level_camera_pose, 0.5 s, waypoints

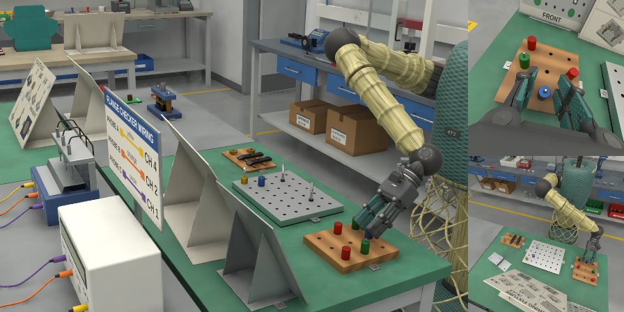R 363 690 1277, -67 66 -35, -46 1 89, 40. Camera 753, 0 37 93, 100 -1 0
R591672569433566465454501589040

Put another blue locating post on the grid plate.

R591673569433566465454502589000
